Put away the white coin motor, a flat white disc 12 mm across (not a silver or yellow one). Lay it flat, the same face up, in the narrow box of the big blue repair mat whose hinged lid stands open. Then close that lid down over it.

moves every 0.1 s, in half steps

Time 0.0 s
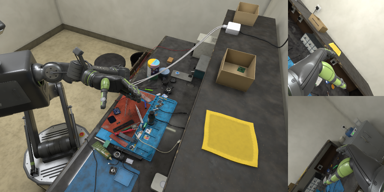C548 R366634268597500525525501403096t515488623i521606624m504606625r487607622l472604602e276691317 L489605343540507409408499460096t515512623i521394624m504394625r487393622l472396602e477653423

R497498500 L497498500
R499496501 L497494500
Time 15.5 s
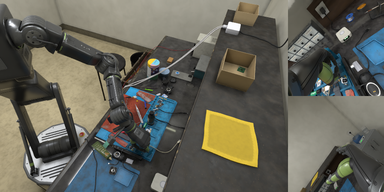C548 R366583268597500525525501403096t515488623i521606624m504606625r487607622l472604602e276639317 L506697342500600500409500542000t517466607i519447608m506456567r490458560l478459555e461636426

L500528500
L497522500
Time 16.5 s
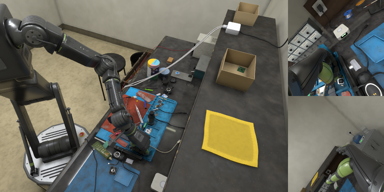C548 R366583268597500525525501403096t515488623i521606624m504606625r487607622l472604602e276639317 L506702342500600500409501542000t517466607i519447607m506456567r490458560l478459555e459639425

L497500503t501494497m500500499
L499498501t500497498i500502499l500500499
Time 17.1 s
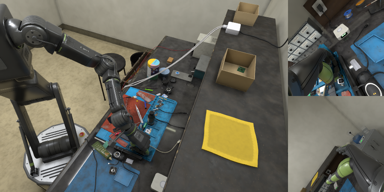C548 R366583268597500525525501403096t515488623i521606624m504606625r487607622l472604602e276639317 L506702342500600500409500542000t518466606i519446607m506456568r490459560l478459555e459639425

hold
L499494501
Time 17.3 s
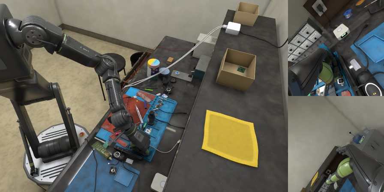C548 R366583268597500525525501403096t515488623i521606624m504606625r487607622l472604602e276639317 L506702342500600500409500542000t518467606i519446607m506456568r490459560l478459555e459639425

L497486503t500502501
L496480501t500501501i500498500
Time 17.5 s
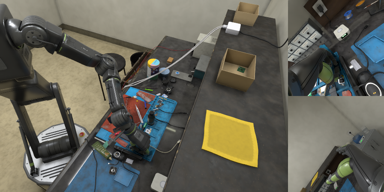C548 R366583267597500525525501403096t515488623i521606624m504606625r487607622l472604602e276639317 L506701342500600500409500542002t517468607i519445608m506456568r490459560l478459555e459638425

L496478501t500498500i499497500m500500502r500500502l500500501
L496472501t500497499r500501503l501501503
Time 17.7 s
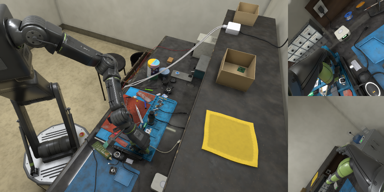C548 R366583268597500525525501403096t515488623i521606624m504606625r487607622l472604602e276639317 L506699342500600500409500542003t517468607i519444607m506456568r490459561l478459555e460638426

L494460503499500499500t500497499m500500502r500502503l501502503
L494456506494500491500m500500502r500501503l501501503
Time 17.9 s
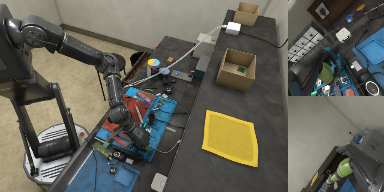C548 R366583268597500525525501403096t515488623i521606624m504606625r487607622l472604602e276639317 L505695342501600500409501542001t517465607i518442608m507456569r490460563l479461557e461636427

L494460506490500482500m500500502l500500502e501488527
L493466504486500474500t500499500m500500502r500500502e494496531
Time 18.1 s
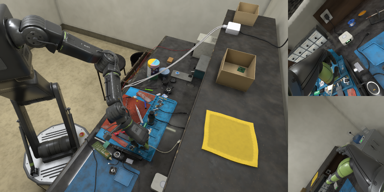C548 R366583268597500525525501403096t515488623i521606624m504606625r487607622l472604602e276639317 L505690343510599495410511542001t517465606i518442608m507456571r490460565l479461559e461635430

L494464503482500473500m500500502l500500501
L493466504482500473500m500500502
